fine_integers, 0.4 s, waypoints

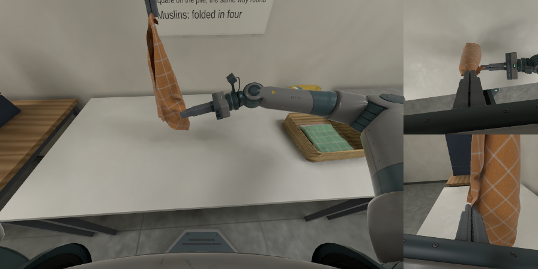R 543 67 228, -6 96 -27, 98 0 -20, 2. L 615 128 517, 0 0 -100, 5 -100 0, 1. Base. Head 0 49. Camera 134 -1 576, 66 0 -75, 0 -100 0
54279,6666,22780,-14712,-12671,-8919,178,61530,12764,51669,31365,821,24,133,0,0,0,-7,8503

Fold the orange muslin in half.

53260,4793,24203,-14962,-13675,-8850,275,61541,12755,51676,31367,838,23,0,1,0,0,-7,8476
